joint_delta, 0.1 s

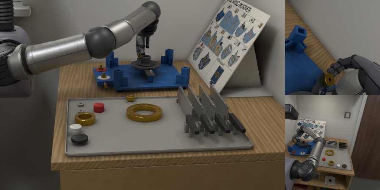R joints 105 11 89 68 -55 -67 -37, 506 138 67, 0 0 -100, -2 100 0, 32, tips 12 17 104, 20 61 105, 6 62 105, -8 34 55. Torso joints 613. Base. Camera 290 -1520 549, 12 93 -36, 99 -13 2

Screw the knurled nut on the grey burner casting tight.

R498497502494503494490491t500507500i500494500m500495500r500500500
